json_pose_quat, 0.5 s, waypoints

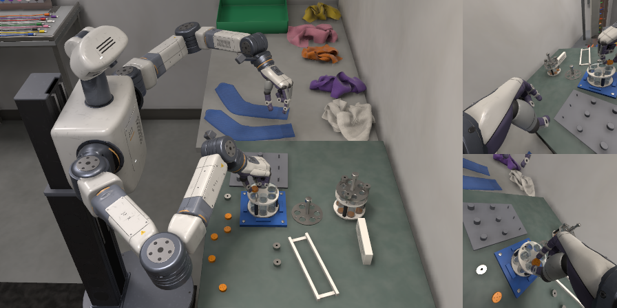R 485 -108 115, 3 2 -100, 87 50 3, 7, tips 16 30 125, 15 61 126, 7 44 68, -10 41 61, -21 41 55. L 559 187 182, 0 -31 -95, -82 54 -17, 23, tips 15 -21 124, 15 -74 126, 7 -43 74, -10 -40 66, -22 -39 59. Camera 495 -1082 1069, -6 76 -65, 100 4 -4
{"right": {"position": [0.485, -0.108, 0.115], "rotation": [0.009, 0.501, 0.865, 0.015], "gripper": 0.007, "thumb": [0.016, 0.030, 0.125], "index": [0.015, 0.061, 0.126], "middle": [0.007, 0.044, 0.068], "ring": [-0.010, 0.041, 0.061], "little": [-0.021, 0.041, 0.055]}, "left": {"position": [0.559, 0.187, 0.182], "rotation": [0.073, 0.459, -0.875, 0.138], "gripper": 0.023, "thumb": [0.015, -0.021, 0.124], "index": [0.015, -0.074, 0.126], "middle": [0.007, -0.043, 0.074], "ring": [-0.010, -0.040, 0.066], "little": [-0.022, -0.039, 0.059]}}

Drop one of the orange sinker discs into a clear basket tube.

{"right": {"position": [0.484, -0.108, 0.107], "gripper": 0.000, "thumb": [0.016, 0.038, 0.124], "index": [0.016, 0.054, 0.124], "ring": [-0.010, 0.040, 0.062]}, "left": {"index": [0.015, -0.073, 0.126], "middle": [0.006, -0.044, 0.074], "little": [-0.021, -0.039, 0.060]}}
